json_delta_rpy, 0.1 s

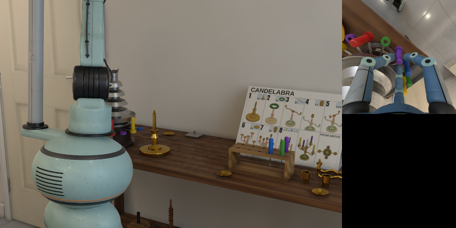R 254 237 142, -3 0 -100, -14 99 0, 22, tips 0 -19 146, 17 10 146, -16 10 146. Base. Camera -1218 -1047 626, 83 50 -24, 52 -85 0

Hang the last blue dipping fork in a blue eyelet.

{"arm": {"grip": 0.17, "index": {"index_x": 0.3, "index_y": -0.2, "index_z": 1.0}}}
